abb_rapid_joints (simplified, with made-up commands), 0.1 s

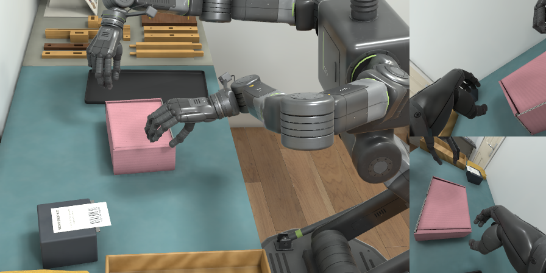R joints 90 25 -63 53 100 -74 -41, 658 -121 909, -4 11 -99, 41 91 8, 39, tips 15 20 124, 24 74 126, 7 74 125, -10 40 66, -21 39 59. L joints 116 45 -118 131 18 -83 109, 537 167 916, 54 6 -84, -84 -9 -54, 47, tips 15 -16 124, 21 -77 125, 4 -79 125, -13 -77 122, -27 -79 110. Torso joints 192. Base. Camera 611 1386 1722, -12 -83 -55, -99 10 5
T_ROB_R: MoveAbsJ [90.4,25.1,-63.1,53.3,100.2,-74.5,-41.2], v10, fine, tool0;
T_ROB_R: g_MoveTo 38.9;
T_ROB_R: Set_thumb [15.1,19.8,124.3];
T_ROB_R: Set_index [23.7,73.7,125.6];
T_ROB_R: Set_middle [6.6,73.6,125.2];
T_ROB_R: Set_ring [-10.2,40.2,66.0];
T_ROB_R: Set_little [-21.3,39.2,59.5];
T_ROB_L: MoveAbsJ [115.9,44.6,-118.2,131.3,18.2,-83.5,108.7], v10, fine, tool0;
T_ROB_L: g_MoveTo 47.1;
T_ROB_L: Set_thumb [15.2,-15.8,124.4];
T_ROB_L: Set_index [20.9,-77.0,125.4];
T_ROB_L: Set_middle [4.1,-78.6,125.2];
T_ROB_L: Set_ring [-12.7,-76.6,122.0];
T_ROB_L: Set_little [-27.4,-79.1,109.6];
Set_torso [191.9];
Set_base [0.0,0.0,0.0];

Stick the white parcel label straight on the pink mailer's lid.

T_ROB_R: MoveAbsJ [91.4,22.8,-63.4,50.5,101.1,-78.6,-49.1], v150, fine, tool0;
T_ROB_R: g_MoveTo 33.6;
T_ROB_R: Set_thumb [15.1,23.8,124.3];
T_ROB_R: Set_index [23.7,69.7,125.6];
T_ROB_R: Set_middle [6.6,69.6,125.2];
T_ROB_R: Set_ring [-10.3,40.3,65.9];
T_ROB_R: Set_little [-21.0,39.2,59.4];
T_ROB_L: MoveAbsJ [115.4,53.5,-122.4,130.8,7.4,-78.0,108.2], v400, fine, tool0;
T_ROB_L: g_MoveTo 39.0;
T_ROB_L: Set_thumb [15.2,-19.8,124.4];
T_ROB_L: Set_index [20.9,-72.0,125.4];
T_ROB_L: Set_middle [4.1,-73.6,125.2];
T_ROB_L: Set_ring [-12.7,-72.6,122.0];
T_ROB_L: Set_little [-27.7,-76.9,109.6];
Set_torso [192.8];
